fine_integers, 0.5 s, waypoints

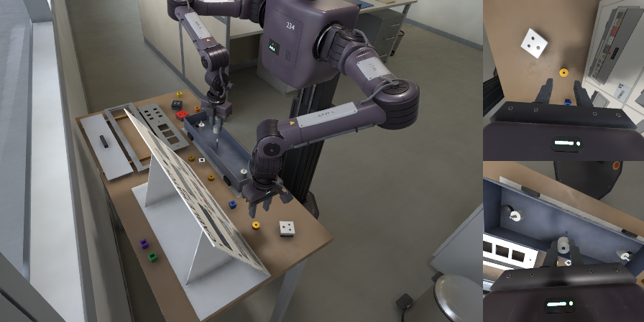R 364 -50 110, 0 -1 -100, -45 90 -1, 21. L 446 355 92, 0 0 -100, 100 0 0, 42. Base. Camera 841 774 830, -43 -58 -69, -83 55 6
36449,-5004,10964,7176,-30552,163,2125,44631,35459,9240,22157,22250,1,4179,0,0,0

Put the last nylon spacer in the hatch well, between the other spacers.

36352,-4227,9281,7036,-30553,38,30,44651,35380,9281,22170,22257,31,4179,11,-4,0
